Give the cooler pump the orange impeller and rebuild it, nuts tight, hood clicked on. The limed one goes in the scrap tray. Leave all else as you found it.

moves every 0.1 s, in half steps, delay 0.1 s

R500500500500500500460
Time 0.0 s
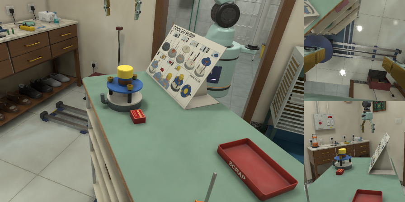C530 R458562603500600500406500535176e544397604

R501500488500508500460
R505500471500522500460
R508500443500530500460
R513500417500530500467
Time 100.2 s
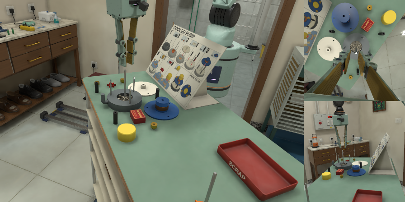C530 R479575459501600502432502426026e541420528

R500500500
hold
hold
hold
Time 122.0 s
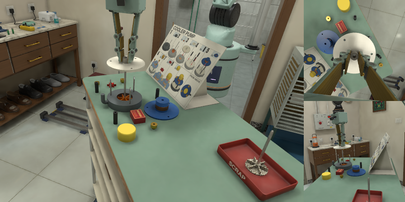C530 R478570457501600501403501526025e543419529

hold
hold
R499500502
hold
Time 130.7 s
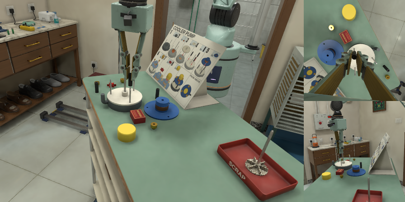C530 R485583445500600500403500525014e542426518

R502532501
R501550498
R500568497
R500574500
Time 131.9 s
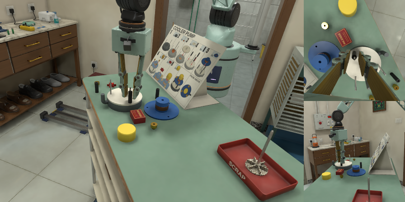C530 R485602445500600500403500525030e537435512

R500484500
R498464499
R499436502
R502418504
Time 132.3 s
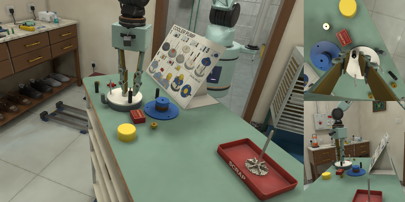C530 R485594445500600499403500525029e539431515

R511418511
R526432522
R544470541
R557502557
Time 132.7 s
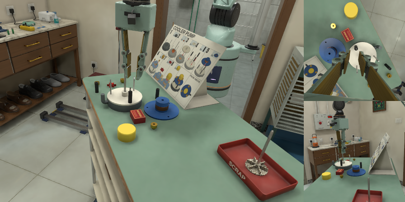C530 R488581448500600499403500525030e544423521

R564530562
R564542562
R562552560
R559554558
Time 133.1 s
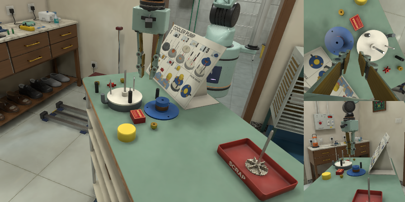C530 R502588462499600499403500525030e550417526

R554554551
R547552544
R531542529
R515528517
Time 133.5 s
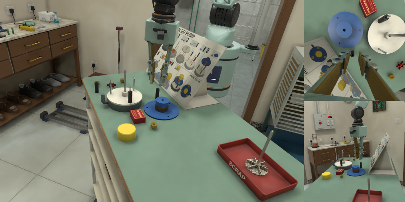C530 R512599472499600499403500525029e552416526

R505514506
hold
hold
hold
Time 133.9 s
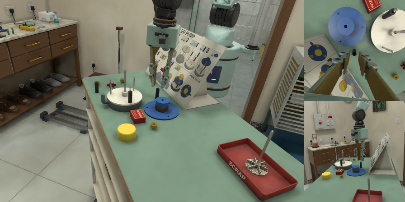C530 R513602473500600499403500525030e551417525

R500508500
R500520500
R500534500
R500540500
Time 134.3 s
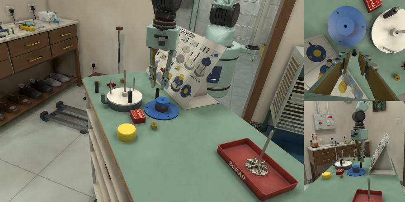C530 R513605473500600500403500525030e550419523

R498534499
R500520500
R500508500
hold
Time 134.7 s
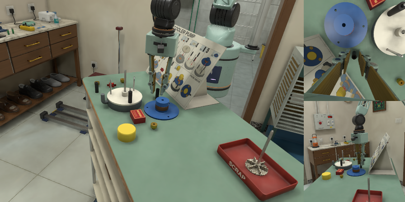C530 R513611473500600500403500525029e547423519

hold
R500500500500500500470
hold
hold
hold
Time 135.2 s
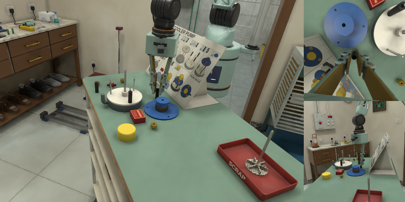C530 R513611473500600500403500525015e547423519

hold
hold
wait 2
R500480500
R493458500
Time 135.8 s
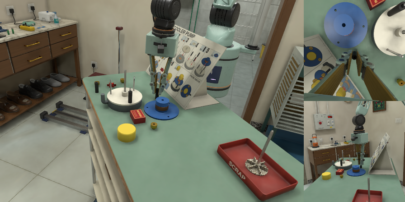C530 R513611473500600500403500525014e547423519

R471432498
R448420493
R429416491
R417422489
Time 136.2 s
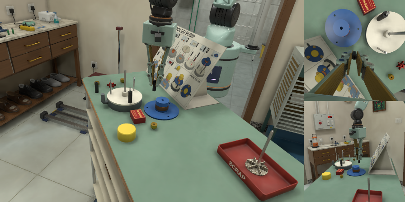C530 R508598472500600499403500525014e549417527

R416430488
R423438489
R443454492
R462472496
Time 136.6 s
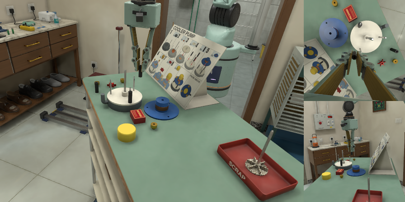C530 R491582470502600500403502525014e546415533

R481488498
hold
R500500500
hold
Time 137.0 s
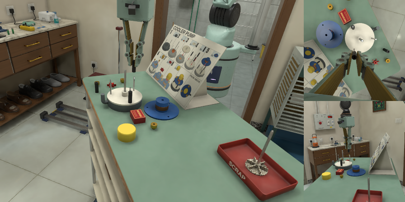C530 R486578469501600500403501525014e545415534

R500502500
R502512504
R504522508
R502524507
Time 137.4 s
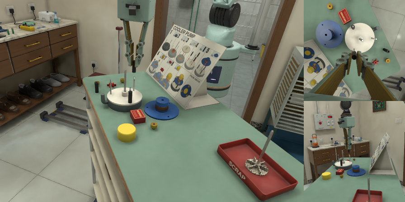C530 R487580470500600500403500525014e545415534

R500520503
R500518500
R500520500
R500534500
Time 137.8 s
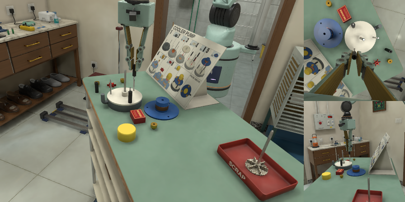C530 R487584471501600500403501525014e543416533

R500550500
R498566499
R500572500
R500554500
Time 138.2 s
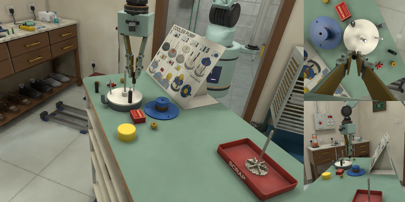C530 R487594471501600500403501525014e539421528

R500526500499500502515
R502504501
R500504500
hold
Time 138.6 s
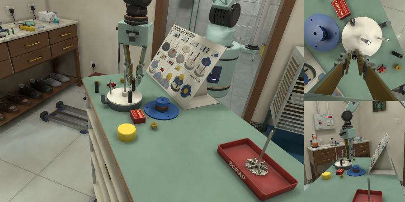C530 R487602471500600500403500525030e536425525

hold
hold
R500484500
R500464500
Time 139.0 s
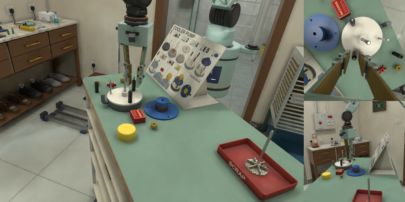C530 R487602471500600500403500525030e536425525

R500434500
R496416502
R484418505
R465436506
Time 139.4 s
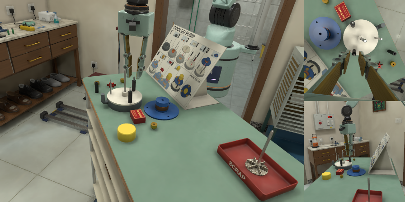C530 R486589471500600499403500525030e541419530

R439476511
R418508515
R409538516
R412550516
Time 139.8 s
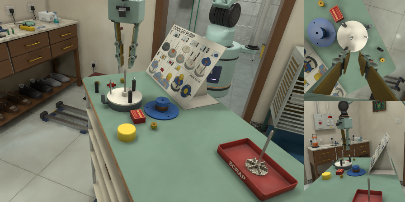C530 R472583473501600500403501525030e534421534

R414556517
R415558515
R419556516
R429550514
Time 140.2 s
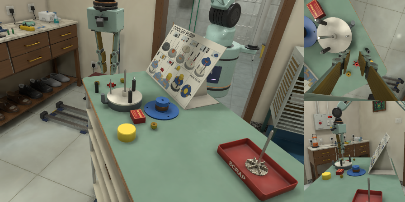C530 R456593476502600500403502525030e522430532

R447536510
R468522506
R485510503
hold
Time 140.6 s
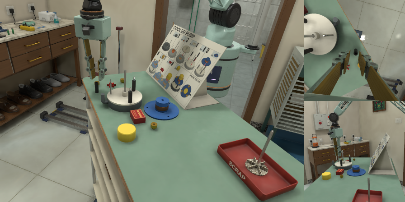C530 R445601478502600500403502525030e513438532

R500500500
R500500500500500503500
hold
R500502500
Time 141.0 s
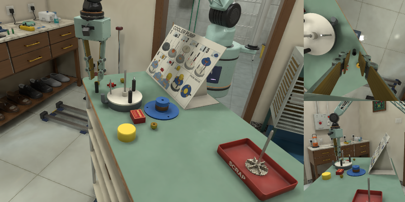C530 R444602479500600500403500525029e514438532

R500510500
R501520498
R501532498
R500540500
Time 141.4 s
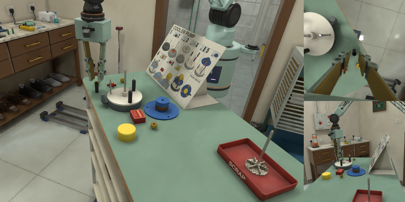C530 R444604478500600500403500525030e512440530

R499534502
R500522500
R500508500
hold
